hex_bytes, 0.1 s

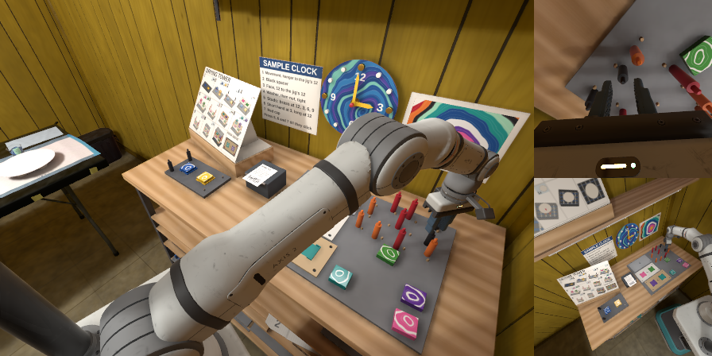R 455 573 471, 0 100 0, -98 0 -19, 30. Camera 660, -2 63 78, 100 4 0

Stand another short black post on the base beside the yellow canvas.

803803888800800800BA3
